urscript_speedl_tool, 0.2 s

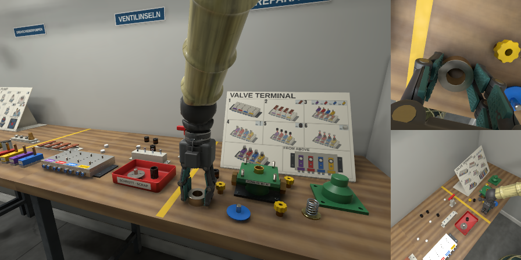R 3 296 453, -1 100 -1, 94 1 -33, 50. Base. Camera 321, 0 26 96, 100 1 0

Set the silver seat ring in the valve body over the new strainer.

speedl(in_tool([0.000, 0.000, 0.000, 0.00, 0.00, 0.00]), a=5)
rq_move(158)
set_base([0.000, 0.000, 0.00])
